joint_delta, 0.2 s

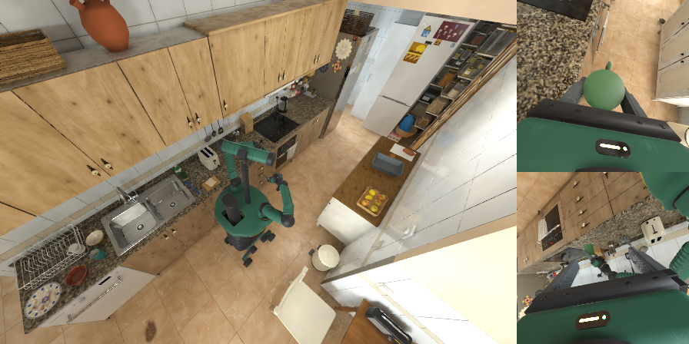R joints 104 53 133 144 -3 29 142, 327 -3 381, 31 78 -55, -92 39 4, 110. L joints 71 56 76 101 102 -42 35, 621 359 217, 57 2 -82, 4 -100 0, 70. Torso joints 742. Base. Camera -429 -608 1690, 42 43 -80, 71 -70 0

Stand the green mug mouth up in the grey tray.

R502501501501500500500500 L502498501502500501501490 B566500500
